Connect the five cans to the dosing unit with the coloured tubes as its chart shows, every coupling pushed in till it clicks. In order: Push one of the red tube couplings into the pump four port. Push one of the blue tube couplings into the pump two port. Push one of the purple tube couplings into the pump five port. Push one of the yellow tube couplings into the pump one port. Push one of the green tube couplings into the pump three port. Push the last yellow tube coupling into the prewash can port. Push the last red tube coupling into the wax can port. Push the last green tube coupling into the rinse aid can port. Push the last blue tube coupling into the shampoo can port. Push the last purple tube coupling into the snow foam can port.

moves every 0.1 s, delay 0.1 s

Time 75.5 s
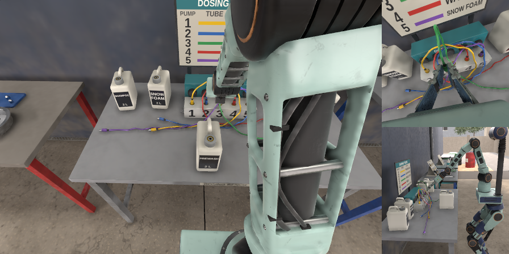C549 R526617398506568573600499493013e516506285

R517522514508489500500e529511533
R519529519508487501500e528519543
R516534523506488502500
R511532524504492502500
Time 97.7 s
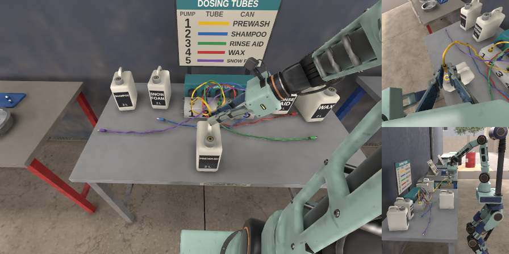C549 R519599341426565519525499597013e538500267

R497526494500499504500
R489519500500499501500
R490510502
hold
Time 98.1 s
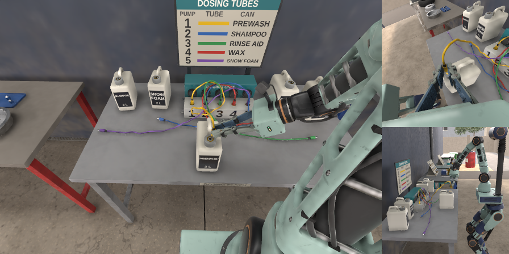C549 R519608339422560519524500597013e540502274

hold
hold
hold
hold
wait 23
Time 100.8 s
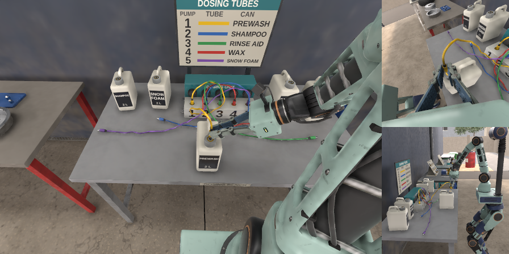C549 R518608339422560519524500597013e540502274

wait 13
R500504502501500501500
R500507504502500502500
R501508503
R500507501
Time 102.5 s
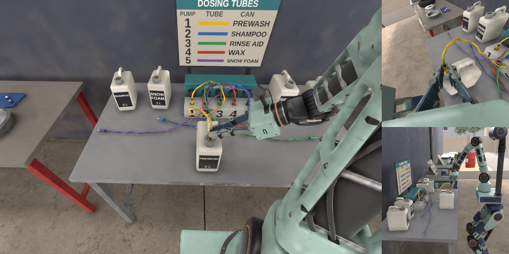C549 R518610340421558520524499597013e541502277

R500507500
R500508500
R501511499
R501514499
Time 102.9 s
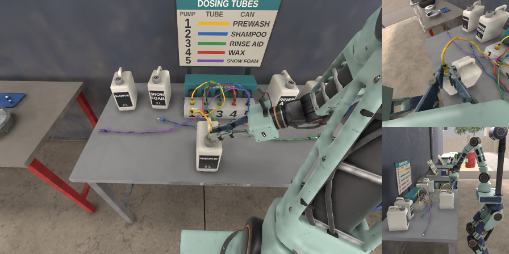C549 R518613340421558520524498597013e542503280

R502515499
R502517499
R502515499
R501513500
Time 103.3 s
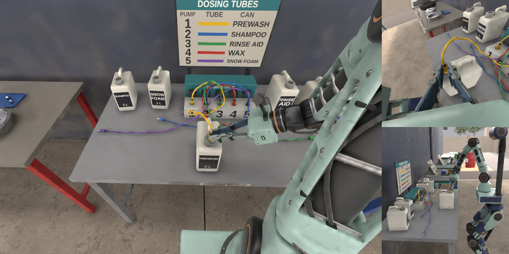C549 R518616341419555521524498597015e545505285

R500507500
R499500500
R499497500
R499494500
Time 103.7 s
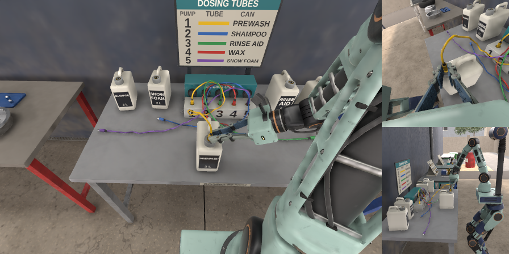C549 R518616340421558520524499597013e544505283

R499494500
hold
hold
hold
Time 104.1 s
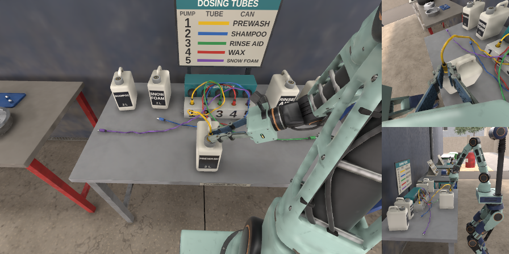C549 R518615340422559520524498597013e543504280

R500498500500500501510
hold
hold
hold
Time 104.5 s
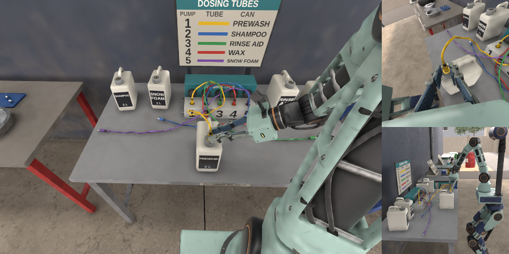C549 R518614340422559520524499597024e543504281

hold
R500500500
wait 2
R500500500500500500476
hold
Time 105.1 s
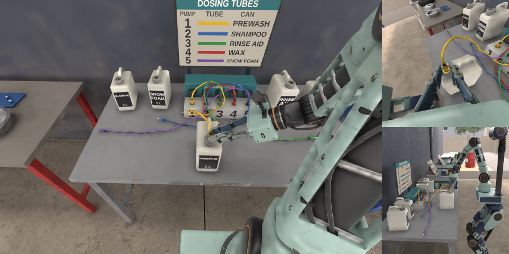C549 R518614340421559520524499597024e543504281

hold
hold
hold
hold
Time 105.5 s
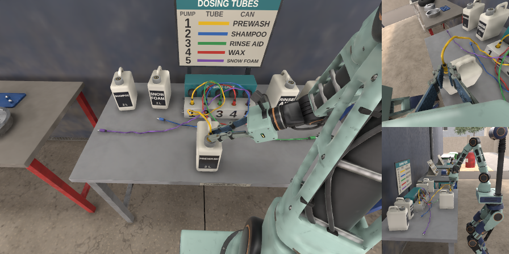C549 R518614340421559520524499597014e543504281

hold
R500505500
R500510500
R500515500
R500516500e501505513
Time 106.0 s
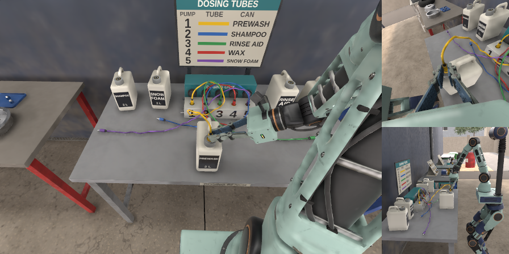C549 R518616341421558520524498597013e544504283

R500516500
R499514500
R499507500
R499502500
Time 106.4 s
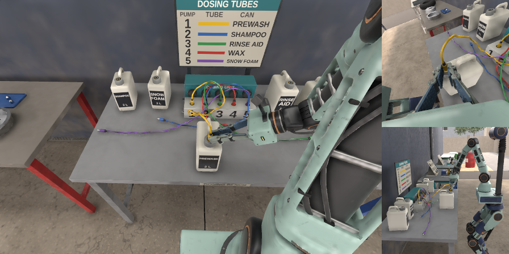C549 R518617341420556520524499597013e544505285

R499499500
R499497500
R499496500
hold
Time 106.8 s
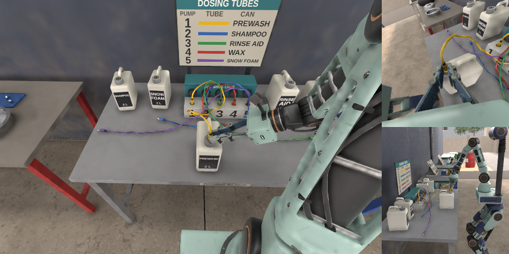C549 R518616340422559520524499597013e543504282

R500497500
hold
R500497500501500501510
hold
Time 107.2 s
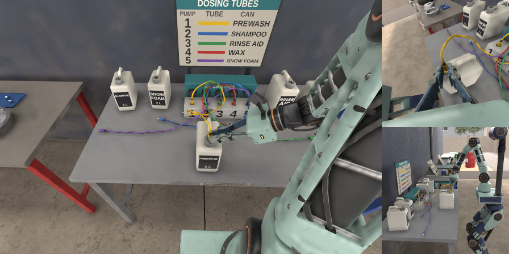C549 R518616340422559520524499597013e542504282

R501499500
hold
hold
hold
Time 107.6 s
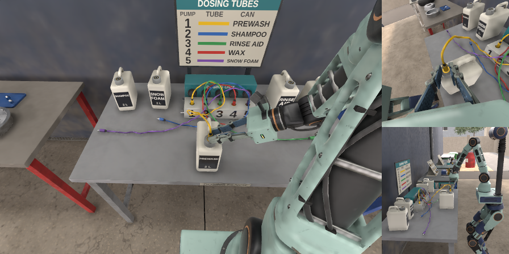C549 R518615340422559520524498597024e542504282

R499499501
R498497501500500500476
hold
R499499500
hold
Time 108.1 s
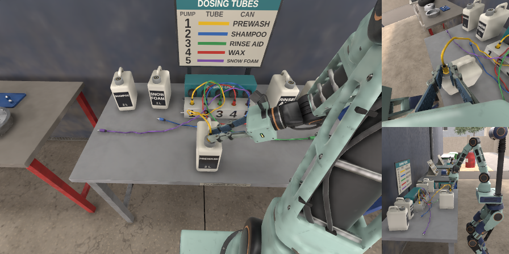C549 R518615341422559520524498597015e542504281

hold
hold
hold
R500502500
R500505500
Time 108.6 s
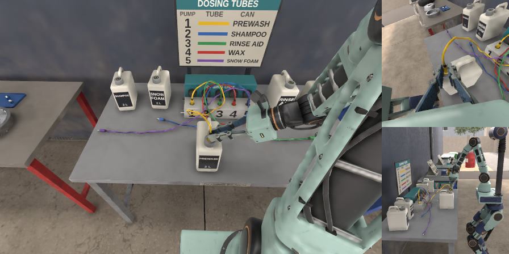C549 R517615341422559520524498597014e542504281

R500507500
R500508500
R500508500499500499500
hold
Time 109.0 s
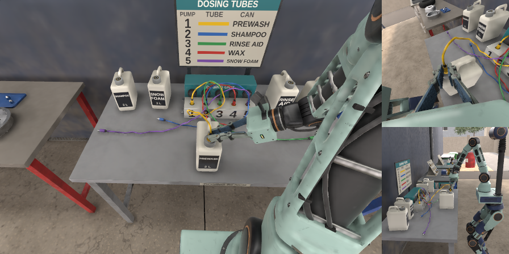C549 R518615341420557521524498597014e543504283

hold
R499509501
R499510501
R499507501
R499504501
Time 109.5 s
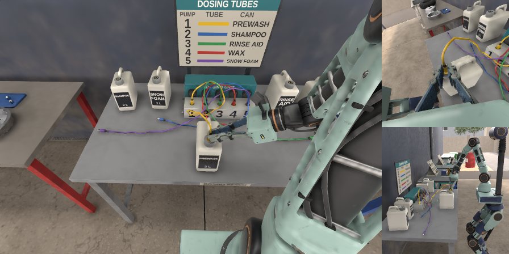C549 R518615341420556520524498597013e543505284

R499502501
R499499501
hold
hold
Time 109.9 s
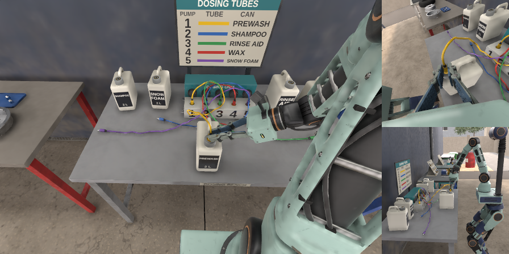C549 R518615341421558520524499597013e542504282

hold
R500499500501500500516
hold
hold
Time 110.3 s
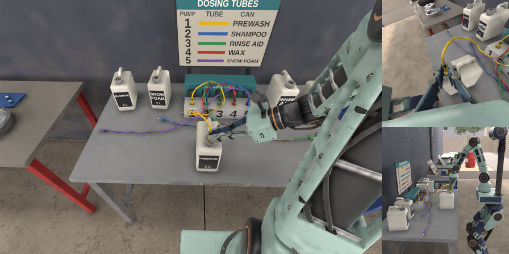C549 R517615340422559520523498597017e542504281

hold
hold
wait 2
Re494501504
Re490502507
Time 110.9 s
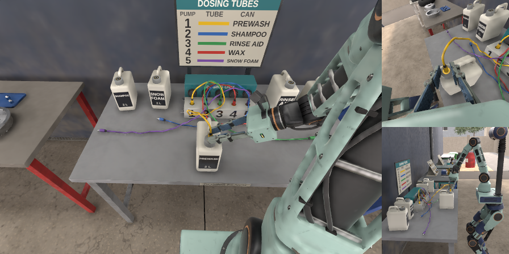C549 R518615340421559520524498597030e542504281

hold
Re492501506
Re489502508
Re488502508
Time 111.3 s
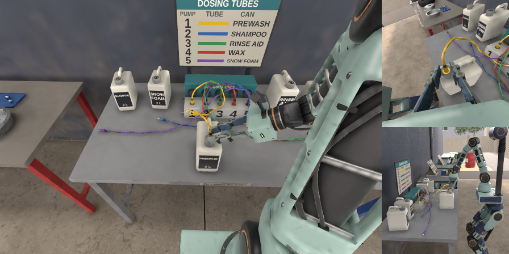C549 R518615341422559520524498597030e538504283

R506495499
R518486495499500500500
R530478490499501497500
R537474485498501492500
